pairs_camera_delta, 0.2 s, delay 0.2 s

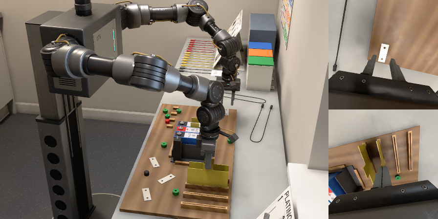R 156 197 1489, 1 88 47, -18 46 -87, 0. L 304 -36 2029, 0 88 47, -99 -7 14, 39. Base. Camera 1009, -1 -88 -48

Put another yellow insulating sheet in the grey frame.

R: position x=-3 y=-78 z=-20 rotation rx=+0.1 ry=+0.0 rz=+0.0 | L: position x=+0 y=+0 z=+0 | base forward=+0 left=+0 turn_left=+0.0
